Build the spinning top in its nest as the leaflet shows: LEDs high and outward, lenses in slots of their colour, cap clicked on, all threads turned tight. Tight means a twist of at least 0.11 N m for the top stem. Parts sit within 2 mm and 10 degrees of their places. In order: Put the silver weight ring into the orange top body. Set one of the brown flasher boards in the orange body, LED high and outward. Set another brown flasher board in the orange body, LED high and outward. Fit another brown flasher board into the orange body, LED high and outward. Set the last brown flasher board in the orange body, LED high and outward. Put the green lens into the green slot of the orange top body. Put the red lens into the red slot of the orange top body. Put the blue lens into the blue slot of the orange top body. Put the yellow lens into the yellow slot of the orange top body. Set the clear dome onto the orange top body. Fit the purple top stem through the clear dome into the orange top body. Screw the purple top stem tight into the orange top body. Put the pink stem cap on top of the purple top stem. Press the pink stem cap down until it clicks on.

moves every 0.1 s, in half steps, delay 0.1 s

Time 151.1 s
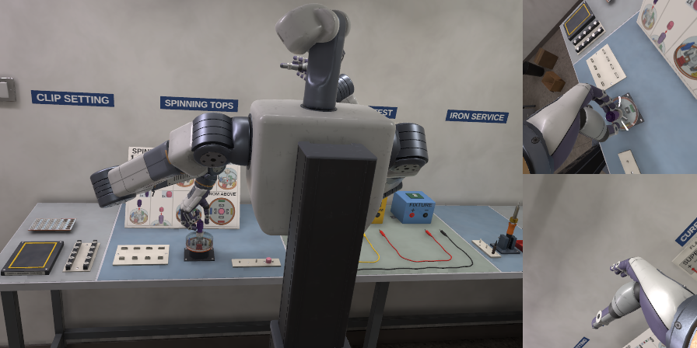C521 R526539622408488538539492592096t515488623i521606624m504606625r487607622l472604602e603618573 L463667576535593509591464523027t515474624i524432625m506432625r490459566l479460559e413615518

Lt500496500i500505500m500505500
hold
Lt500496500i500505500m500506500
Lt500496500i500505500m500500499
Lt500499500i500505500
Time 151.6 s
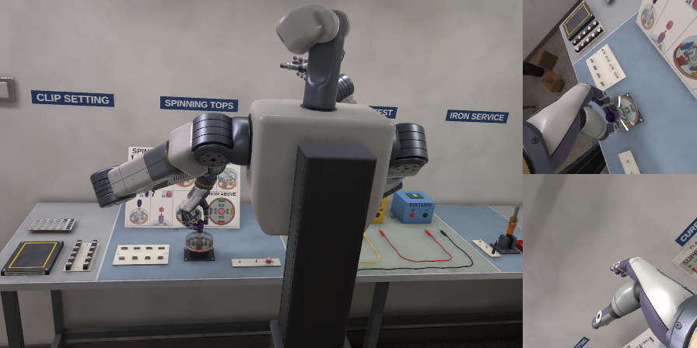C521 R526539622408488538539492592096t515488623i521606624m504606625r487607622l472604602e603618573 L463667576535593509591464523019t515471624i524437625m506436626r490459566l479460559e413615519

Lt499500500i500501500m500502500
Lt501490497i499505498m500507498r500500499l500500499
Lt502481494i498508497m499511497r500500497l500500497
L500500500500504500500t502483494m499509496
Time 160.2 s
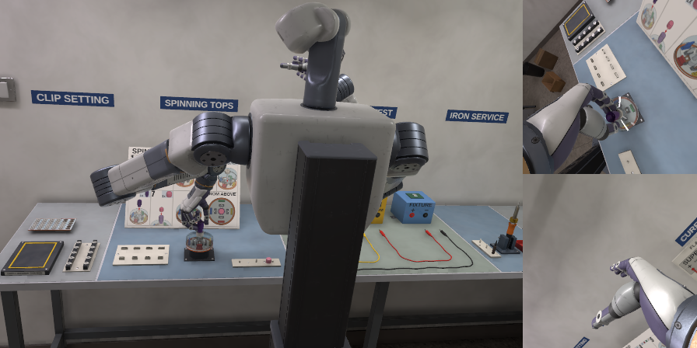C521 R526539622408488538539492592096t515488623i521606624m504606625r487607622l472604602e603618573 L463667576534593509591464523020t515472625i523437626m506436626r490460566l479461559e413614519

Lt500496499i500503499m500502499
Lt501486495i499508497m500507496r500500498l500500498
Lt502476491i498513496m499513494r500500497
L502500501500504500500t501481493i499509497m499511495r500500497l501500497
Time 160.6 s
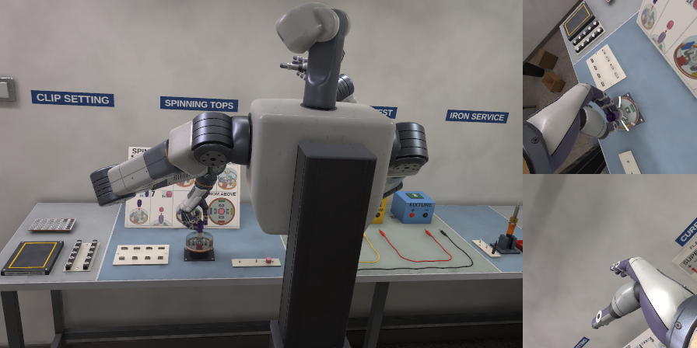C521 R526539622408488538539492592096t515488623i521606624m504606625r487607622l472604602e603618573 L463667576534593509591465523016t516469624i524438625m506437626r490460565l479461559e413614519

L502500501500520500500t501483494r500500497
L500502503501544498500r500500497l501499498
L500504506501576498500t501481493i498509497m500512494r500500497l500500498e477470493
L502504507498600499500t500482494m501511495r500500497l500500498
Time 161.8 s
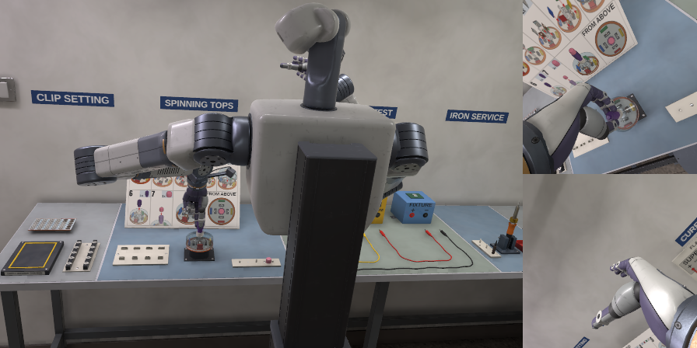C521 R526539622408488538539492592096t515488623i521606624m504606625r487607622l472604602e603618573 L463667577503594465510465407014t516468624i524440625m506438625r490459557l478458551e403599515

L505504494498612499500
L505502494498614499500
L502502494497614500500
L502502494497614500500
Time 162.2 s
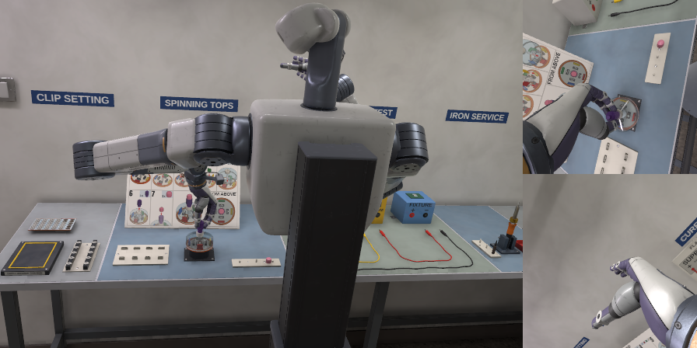C521 R526539622408488538539492592096t515488623i521606624m504606625r487607622l472604602e603618573 L463667577476594474439465429014t516468624i524440625m506438625r490457556l478458551e403596516

L501504493497616500500e509492529
L498502493499614502500
L497502492499614502500
L495504493499614502500
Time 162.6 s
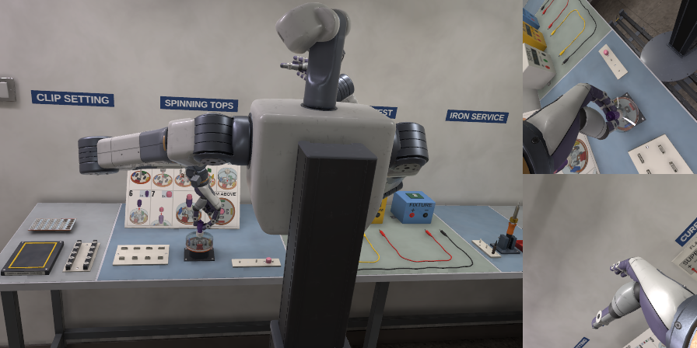C521 R527539622408488538539492592096t515488623i521606624m504606625r487607622l472604602e603618573 L463667576464593499407464495014t516468624i524440625m506438625r490457556l478458551e404595521

L494504495499614502500
L494502495499616502500t500475490
L493502496500614503500e513494530
L491504498500616503500e512492529
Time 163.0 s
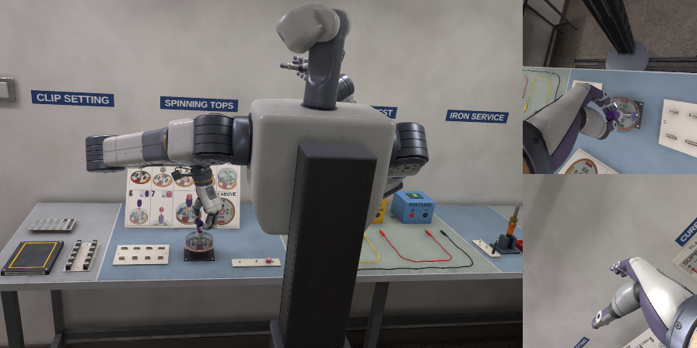C521 R527539622408488538539492592096t515488623i521606624m504606625r487607622l472604602e603618573 L463668576475594525432465564014t516468624i524440625m506438625r490457556l478458551e407595526

L492502501500616503500e512492526
L492502501500614503500
L492502503502614504500
L493502505503610503500
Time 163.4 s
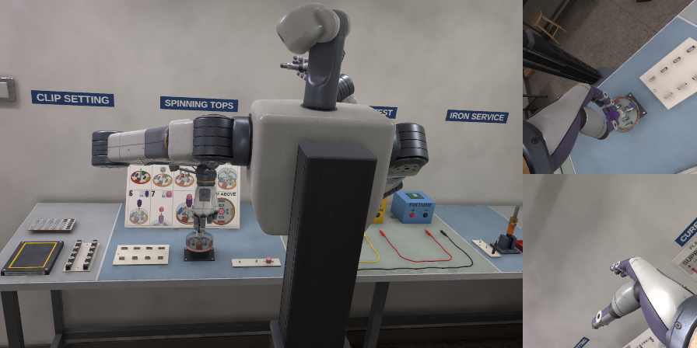C521 R527539622408488538539492592096t515488623i521606624m504606625r487607622l472604602e603618573 L463668576502594535501465594014t516468624i524440625m506438625r490457556l478458551e409594531

L495502506502592501500
L495502506502566501500t498476490
L496502505502536501500
hold
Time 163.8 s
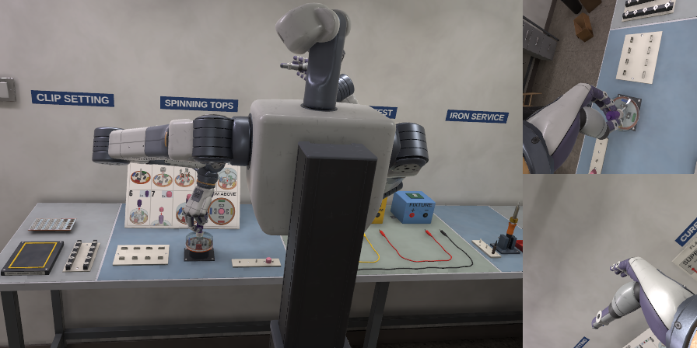C521 R526539622408488538539492592096t515488623i521606624m504606625r487607622l472604602e603618573 L463668576523593527557465574013t518468624i524439625m506439625r490457556l478458551e409592532

hold
Lt496482493i498509497m500510495
Lt498494498i499503499m500503498
Lt500501500i500499500m500499500
Lt500503500i500497500m500496500
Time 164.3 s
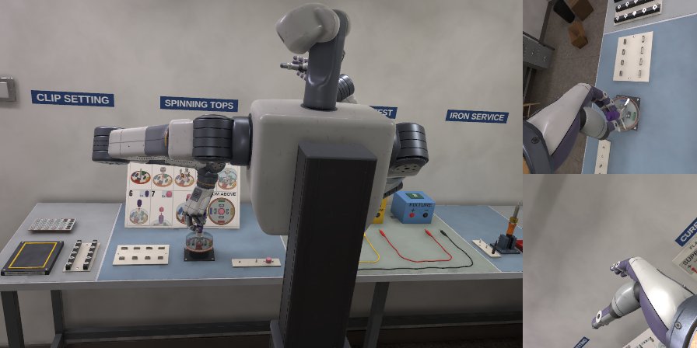C521 R526539622408488538539492592096t515488623i521606624m504606625r487607622l472604602e603618573 L463668576524594526561465571015t518469624i523439625m505440624r490457556l478458551e409592532

Lt500504500i500495500m500494501
hold
Lt499502500m500497500r500501502l500501501
Lt498502500i500499500m501498500r500502504l500502504
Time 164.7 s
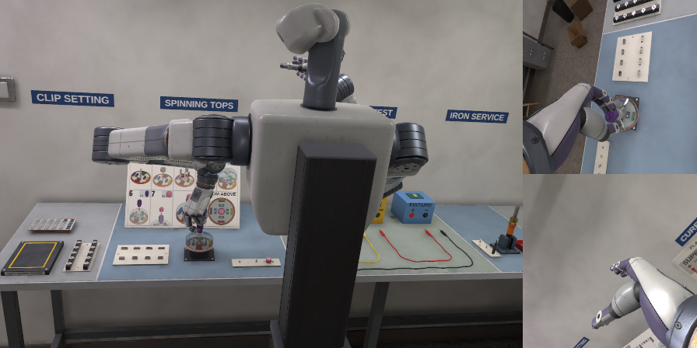C521 R526539622408488538539492592096t515488623i521606624m504606625r487607622l472604602e603618573 L463668576524593527561464571024t518473624i524433625m505434625r490457556l478459551e409592532

L500500500502498501500i500499500r500501503l501503504
L501498498500486500500t498501501i500499501r500501506l501501505
L503496500500470500500e500496503
L503496500500446500500i500499500r500501504l500500503
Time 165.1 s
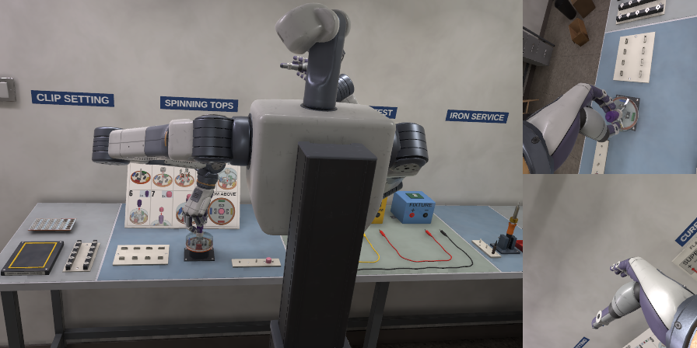C521 R526539622408488538539492592096t515488623i521606624m504606625r487607622l472604602e603618573 L463668576522593528556464575027t516474624i524432625m506432625r490459562l479461556e409592532

L503498500500430500500t499500500
L504500498500422500500r500500502l500500502
L504500498500422500500m500499500
L503500500500438500500
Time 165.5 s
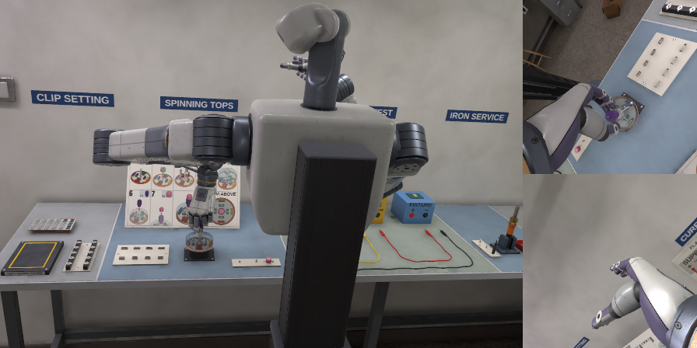C521 R526539622408488538539492592096t515488623i521606624m504606625r487607622l472604602e603618573 L463667576505593536514464592027t515474625i524432625m506432625r490460565l478461559e409593532

L500500500500456500500
L500500500500476500500
hold
hold
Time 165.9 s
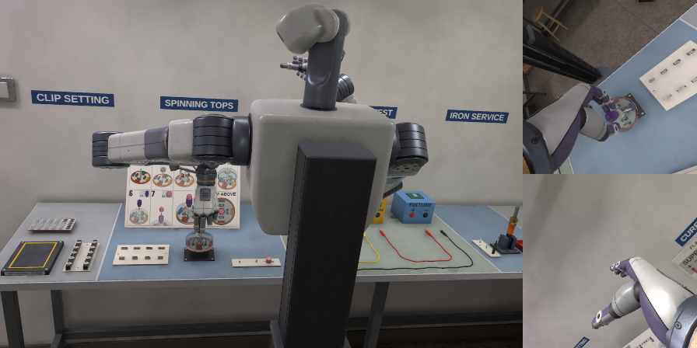C521 R526539622408488538539492592096t515488623i521606624m504606625r487607622l472604602e603618573 L463667576495593535488464593028t515474625i524432625m506431625r490460566l478461560e409594530

Lt500494500i500504500m500504500
hold
Lt500495500i500504500m500504500
Lt500495500i500504500m500504500
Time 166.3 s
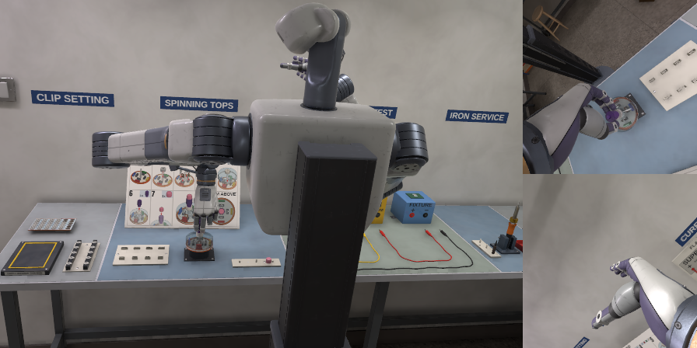C521 R526539622408488538539492592096t515488623i521606624m504606625r487607622l472604602e603618573 L463667576495593535489464593020t515470625i524435625m506435625r490460566l478461560e409594530

Lt500498500i500504500m500499500
Lt500500499i500504500m500499500
Lt500493498i500501499m500503499
Lt501483495i499506498m500509498r500500498l501500498
L500500500500502500500t501482495m500508497r500500497
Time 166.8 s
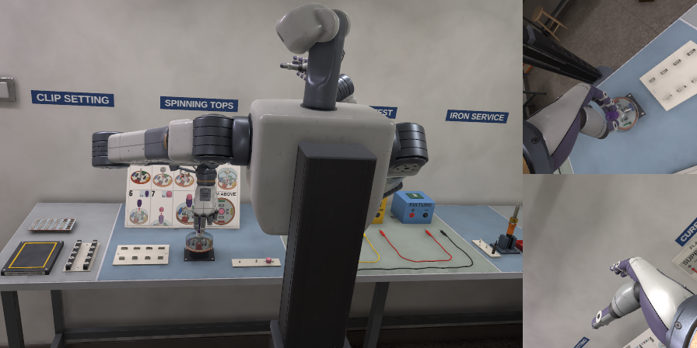C521 R526539622408488538539492592096t515488623i521606624m504606625r487607622l472604602e603618573 L463667576495593535489464593016t515468624i524438625m506436625r490460566l478461560e409594530

L500502500500510500500t502481494i498508498m499510497l501500497
L499504502500522500500t502481493i498508497m499511496r500500497
L499504502501540498500t502479492i498509497m500511495l500500497
L499504502501554498500t501476491i499510497m500512495r499500497
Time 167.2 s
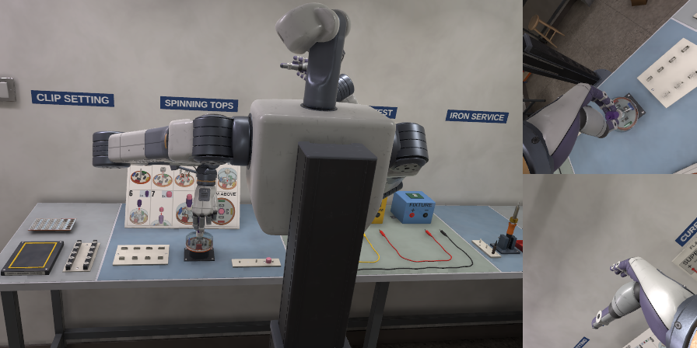C521 R526539622408488538539492592096t515488623i521606624m504606625r487607622l472604602e603618573 L463667576499594535499465594014t516467624i523439625m506436625r491460562l479461556e409594531

L496504502502558501500t500474489i499512496m500513494r499500497l500500498e502488510
L496504502502560501500t498473488i498513495l500499498
L497504503502562501500r500499497l500499498
L496504505500560500500t495473488m500511495l500499498
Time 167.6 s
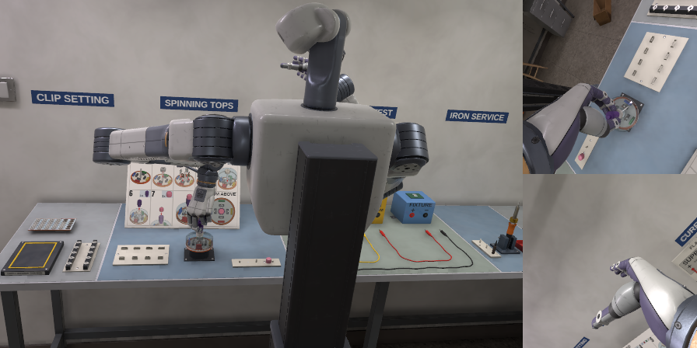C521 R527539622408488538539492592096t515488623i521606624m504606625r487607622l472604602e603618573 L463667576514593533535464586013t521466624i524438625m505438624r490460559l479460553e409592532

L497504503502548501500t493474489
L497504503502534501500t491475489r500499499l500499499
L499502502502520501500
Lt489476489r500499499l500499499
